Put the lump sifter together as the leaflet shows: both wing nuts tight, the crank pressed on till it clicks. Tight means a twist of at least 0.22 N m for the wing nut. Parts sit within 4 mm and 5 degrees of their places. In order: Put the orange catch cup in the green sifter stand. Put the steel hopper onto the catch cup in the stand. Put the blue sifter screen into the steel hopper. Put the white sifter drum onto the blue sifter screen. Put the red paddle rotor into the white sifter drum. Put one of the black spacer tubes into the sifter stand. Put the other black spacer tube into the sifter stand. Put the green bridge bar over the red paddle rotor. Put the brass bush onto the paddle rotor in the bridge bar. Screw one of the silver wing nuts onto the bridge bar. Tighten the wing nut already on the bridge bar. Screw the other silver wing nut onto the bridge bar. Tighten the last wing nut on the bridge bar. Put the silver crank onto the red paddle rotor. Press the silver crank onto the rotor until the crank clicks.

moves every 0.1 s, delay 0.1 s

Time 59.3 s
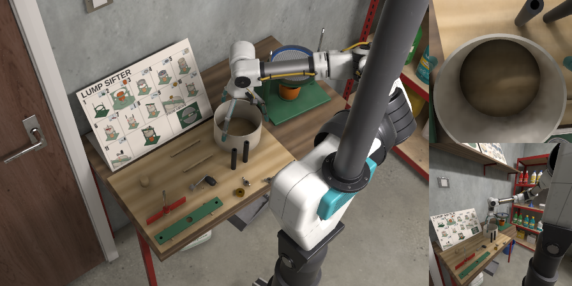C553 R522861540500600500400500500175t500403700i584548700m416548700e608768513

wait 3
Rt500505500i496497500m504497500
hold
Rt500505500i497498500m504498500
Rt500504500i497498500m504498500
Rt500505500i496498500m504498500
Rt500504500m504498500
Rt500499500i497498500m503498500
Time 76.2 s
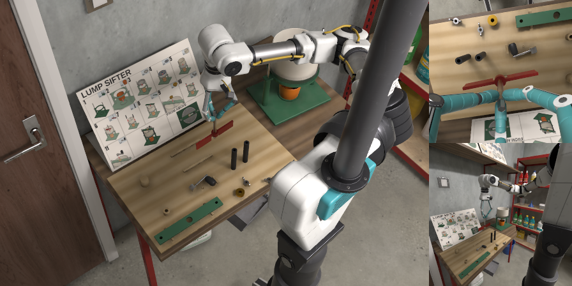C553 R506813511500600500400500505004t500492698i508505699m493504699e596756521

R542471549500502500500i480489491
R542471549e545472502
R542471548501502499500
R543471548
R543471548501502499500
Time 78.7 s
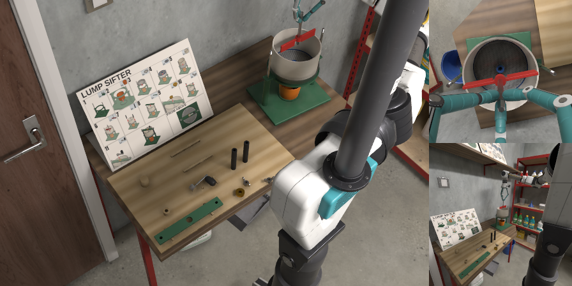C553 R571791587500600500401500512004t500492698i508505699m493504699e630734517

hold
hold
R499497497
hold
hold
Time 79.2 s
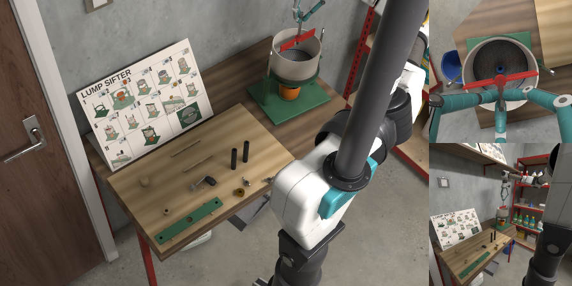C553 R571791587500600500401500512004t500492698i508505699m493504699e631734517

hold
R500498498
hold
R500498498500501500500
R500499498500503500500
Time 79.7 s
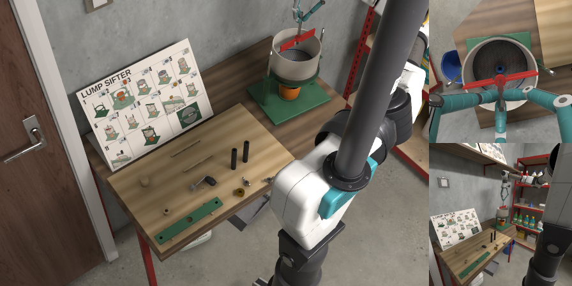C553 R571791587500600500401500512004t500492698i508505699m493504699e630734517

R500501498500505500500
R501505498500506500500
R501511498500507500500
R501521498
R500532498
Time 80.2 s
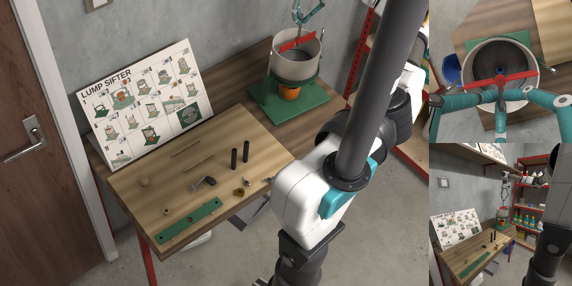C553 R571793586500600500402500519004t500492698i508505699m493504699e631735517

R500538498
R500539498
R500532498
R500523498
R500512498
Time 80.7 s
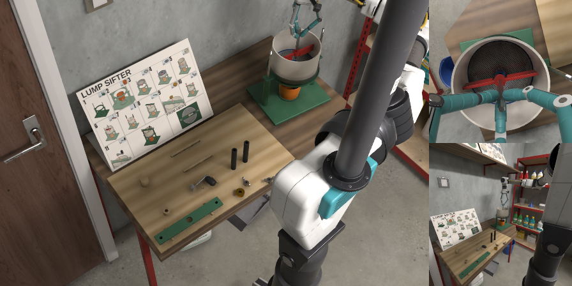C553 R572809586500600500402500520004t500492698i508505699m493504699e631739516

hold
hold
hold
hold
R499500498
R499502499
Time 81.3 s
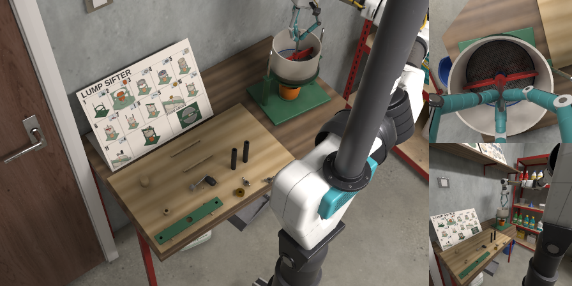C553 R572811586500600500402500520004t500492698i508505699m493504699e631740516

R499505499
R500506499
R501508498
R501509498500500501500
R501509498t500513495i479490491m519489491
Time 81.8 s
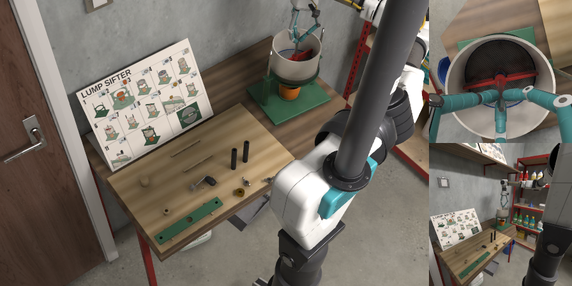C553 R571813587500600500402500520004t500492698i508505699m493504699e631741516

R501508498500500501500
hold
hold
R500499498
hold
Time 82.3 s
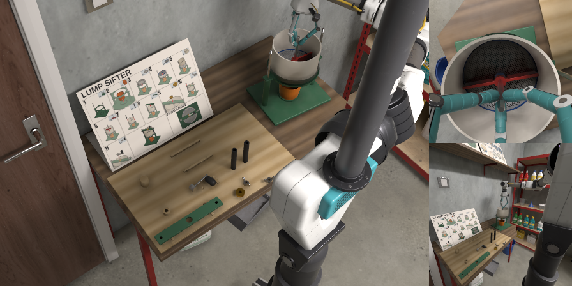C553 R572816587499600500402499520004t500492698i507505699m493504699e632741515

hold
Rt500507498i490494496m510494496
R500496498t500499500i500500501m500500501
R500487498i501500500m499500500
R500475498t500499500i501501500m499501500
R499463496501500501500t500499500i501501499m499501499
R496458491502499501500t500497499i502501499m498501499
R491468481505497501500t500491500i507504500m492504500
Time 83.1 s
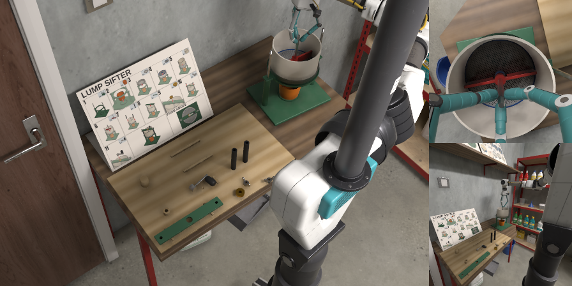C553 R572811587499600500402499520008t500490699i510506699m491506699e632740515

R485484470509495501500t500491501i508504501m491505501
R480501459514492501500t500493501
R476512451517491502500
R475519448519489503500
R474522447520489504500i501500500
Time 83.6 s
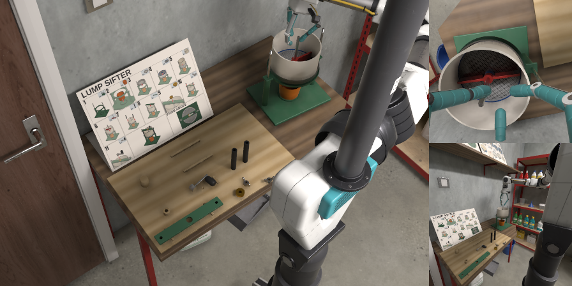C553 R566805576497599514401496513028t500479699i518511700m482510700e641736511

R473523446520487504500
R472524444519486503500
R471526442515485502500
R469527442509484501500e499511499
R470526446499485498500
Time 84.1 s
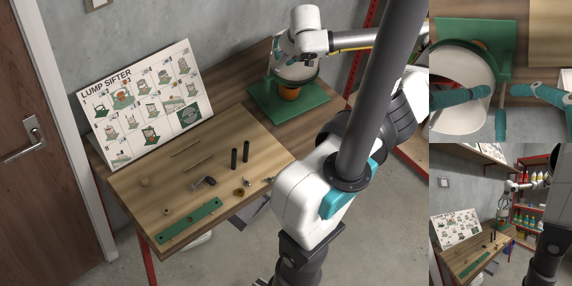C553 R553815555489591540401491491029t500479699i518511700m482511700e649737505

R471523452490485495500
R472522456484486492500
R473522457482486491500
R472523455482486491500
R470524452483486491500
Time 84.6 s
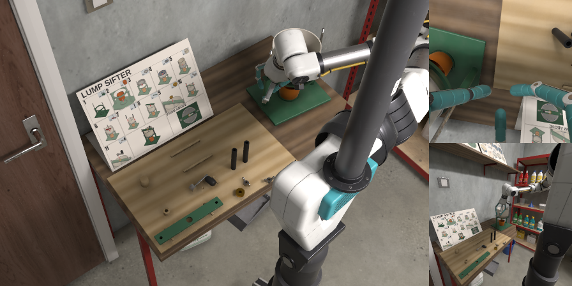C553 R541826535489596524404496472029t500479699i518511700m482511700e638746511

R469527449484486491500
R468530450486486491500
R474536458489488493500
R481540469493490495500e471523502
R490538482496494497500e484517499
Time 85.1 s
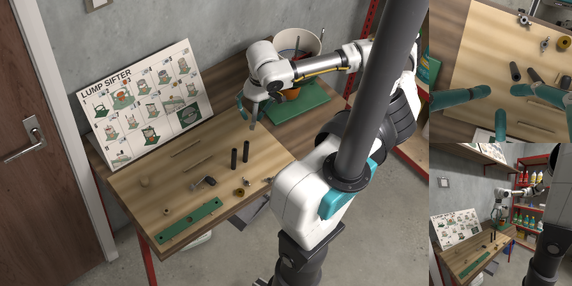C553 R530839515498600503411499455029t500479699i518511700m482511700e621759514

R496530491498496498500
R499518496
hold
hold
hold
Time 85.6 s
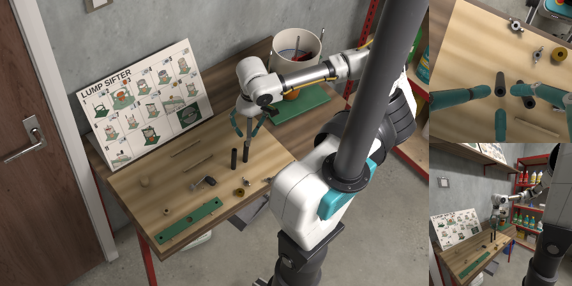C553 R528849512501600500413500451029t500479699i518511700m482511700e618762514

hold
hold
hold
R500499500
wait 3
R500508498
R500518498500500501500
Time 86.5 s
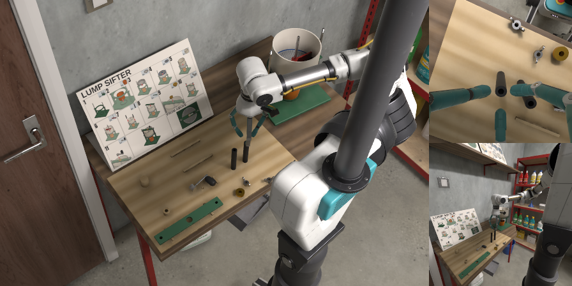C553 R528849513500600500413500451029t500479699i518511700m482511700e618762514

R500527498
R500530498
R500528498
R500523498
R500515498501500500500
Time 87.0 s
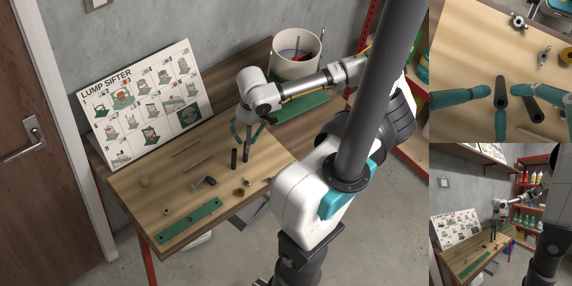C553 R528860512500600499413500451029t500479699i518511700m482511700e618766512

hold
hold
R500499499
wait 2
Rt500504500i495497500m505497500
hold
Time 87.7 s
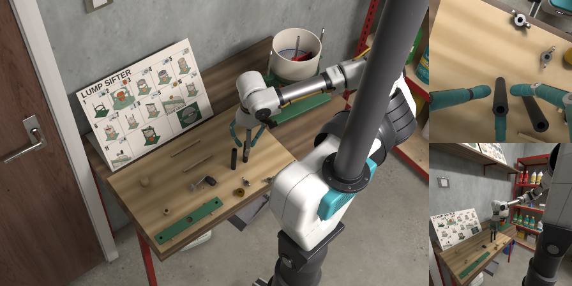C553 R528863512500600500413500451029t500479699i518511700m482511700e617768511

Rt500504500i495497500
Rt500504500i495497500m504497500
Rt500504500i497498500m503498500
Rt500501500i498499499m502499499
Rt500504498i493496497m507496497
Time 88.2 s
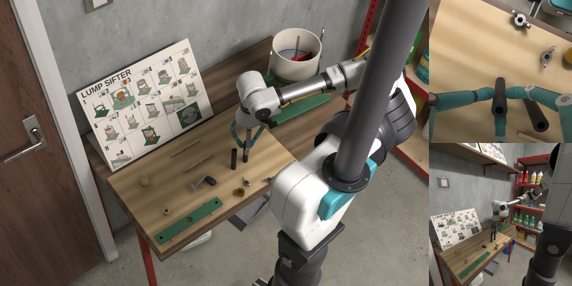C553 R528863512500600500413500451015t500485700i512507700m488507700e617768511

Rt500507497i489494495m511494495
R500493499i490495496m510494496
R500483499
R500471499
R499464499
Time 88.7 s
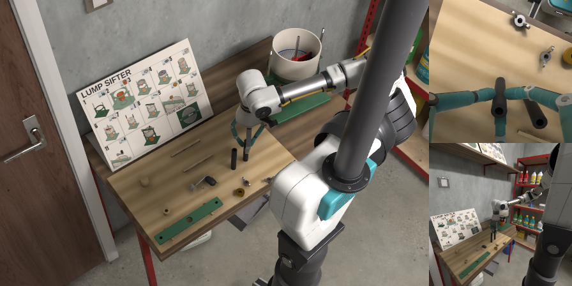C553 R528860512500600500413500451013t500486698i510506699m489506699e618767512

R502457501
R506451506
R514447517
R522448528
R528449538
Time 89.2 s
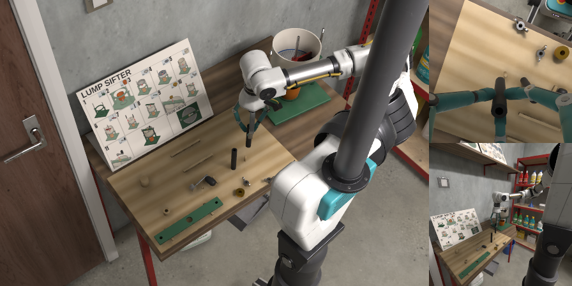C553 R532840517499600501413500451013t500486698i510506699m489506699e623757514

R533452543
R534452544
R535453545
R534452545
R535452546
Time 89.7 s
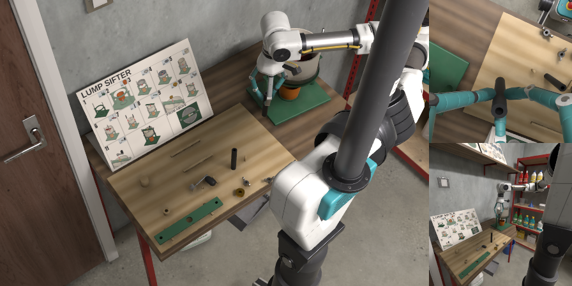C553 R544823533499600500413499451013t500486698i510506699m489506699e633746514

R535453545
R535453546
R535455546
R536457547e511481496
R537460548
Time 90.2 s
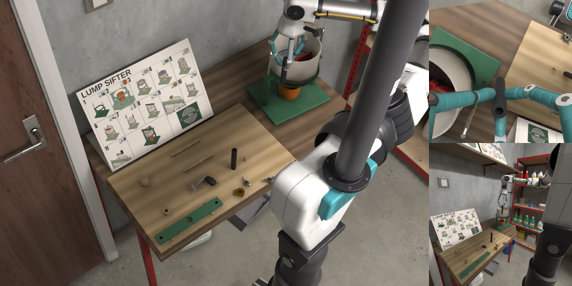C553 R560803555499600500413499451013t500486698i510506699m489506699e642734511

R539462550
R539466551
R540469553
R541472554
R541474554i491497497
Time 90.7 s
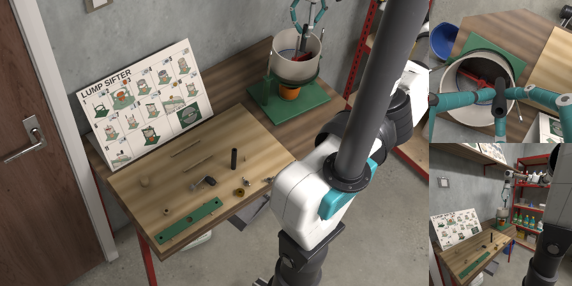C553 R576790576499600500413499451013t500486698i510506699m489506699e641731512

R541476553
R540479551
R535488544
R527503533
R517515521
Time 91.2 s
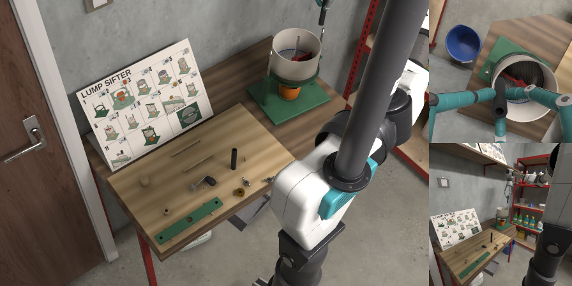C553 R592784597499600499413499451013t500486698i510506699m489506699e634731516

R509522510
R504519503e499502500
Re500502499
R500503498
hold
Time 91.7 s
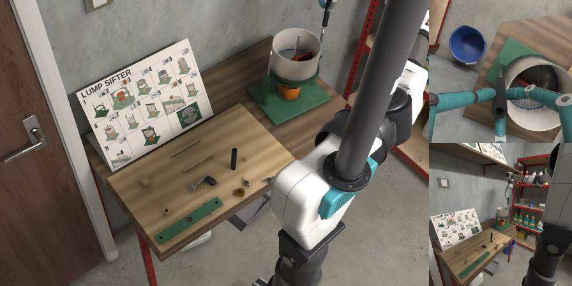C553 R594791600500600500413500451013t500486698i510506699m489506699e633732516

R499499498
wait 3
R500498497
R500498496
hold
hold
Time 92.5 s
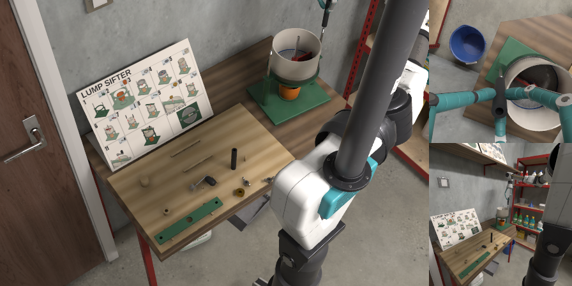C553 R594791599500600500413500451013t500486698i510506699m489506699e634732516

hold
hold
R500502497501500501500
R500506496
R501509496502500502500
R500509497
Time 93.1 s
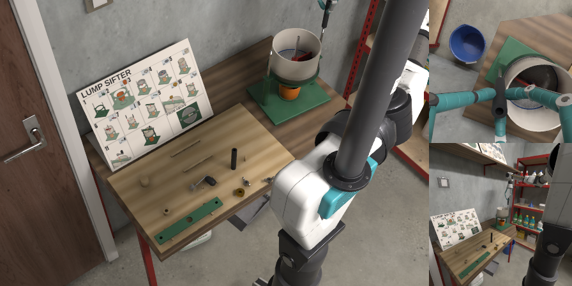C553 R594792599499600501413500451013t500486698i510506699m489506699e635732515

R500509498
R499508498
hold
R500502498
hold
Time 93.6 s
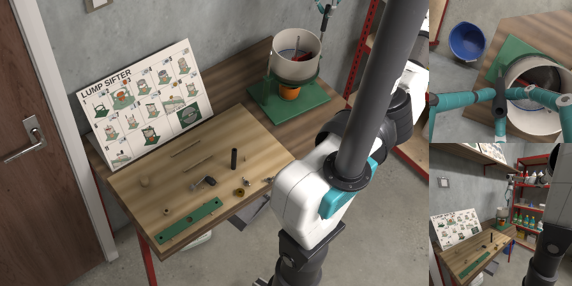C553 R594796599498600502413499451013t500486698i510506699m489506699e636733514

hold
hold
R500505498
R500512498
R500521498500500499500
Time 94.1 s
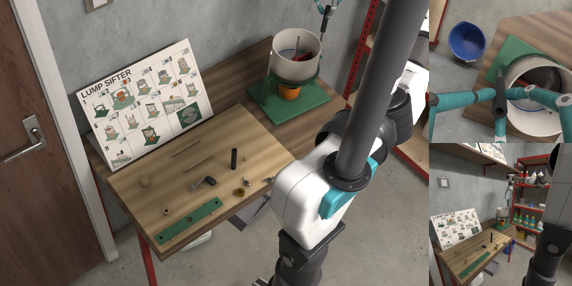C553 R594797599498600502413499451013t500486698i510506699m489506699e637733514

R500528498
R499535498
R500539498
R500541498
R501541497
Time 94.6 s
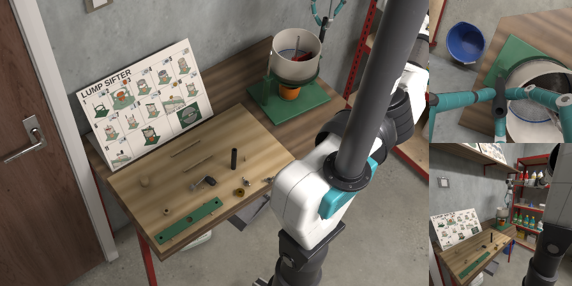C553 R594810599499600501413500451013t500486698i510506699m489506699e636736514

R500536497i492496497m511495496
R500529497e495507501
R500521498
R500515498
R500508498
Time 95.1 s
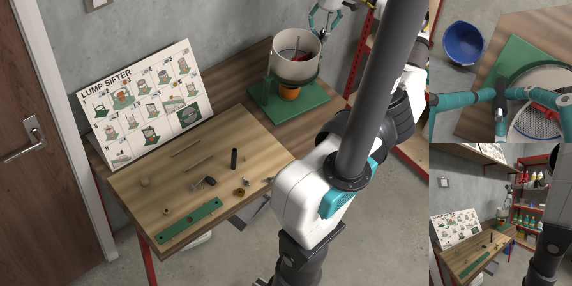C553 R594824599499600502413500451013t500487698i510506699m489507699e635740514

hold
R500500498
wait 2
Rt500503499i496498499m505497498
R500495498t500499500i500500501m500500501
R500485498i501500500m499500500
R500472498t500498500i501501500m499501500
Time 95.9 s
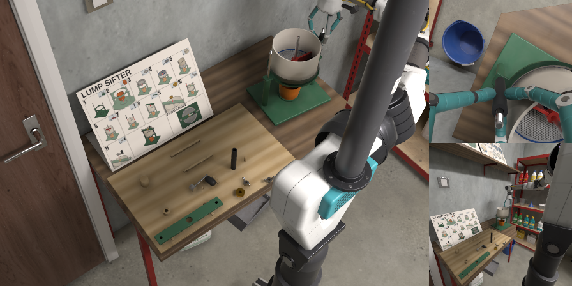C553 R594825599499600502413500451015t500486698i511506700m488507700e635740514

R498455496t500498500i502501499m499501499
R496443493501501500500t500497500i502502500m498501500
R488443483504503500500t500496500i505503500m495503500
R480450471508507501500i505503500
R470467457513510501500t500497501i504502500
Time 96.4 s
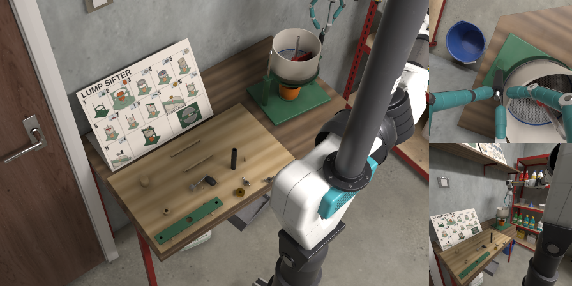C553 R593809598499600503412500452022t500482698i514508699m485509699e638735513

R463481447516512503500
R459495441518513504500m499500500
R458503440519513507500
R459509441518514509500
R459514442517514511500
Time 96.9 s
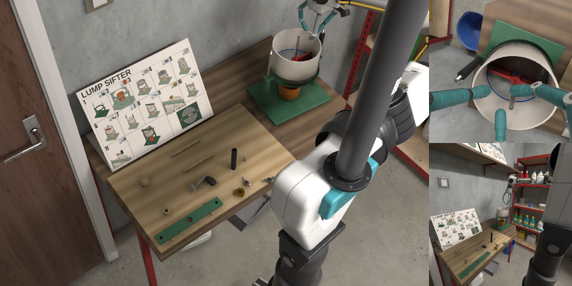C553 R577802578498596529405507469029t500479699i518510699m482511699e654727502

R459519441513514513500
R458522442509515514500
R457524443502515514500
R457526444495516513500
R458526447489516511500
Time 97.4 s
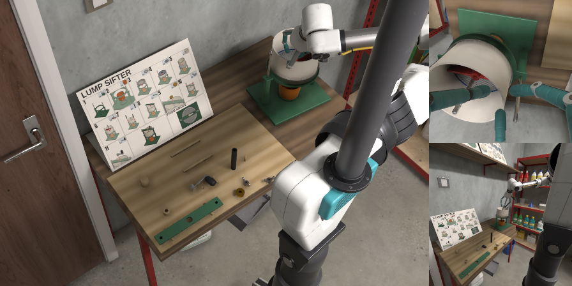C553 R562809559491589544401496488029t500479699i518510699m481511699e655729502

R459526449485516509500e474526516
R460525451482516506500
R460524453481516503500
R460524453480516501500
R459525451481516499500
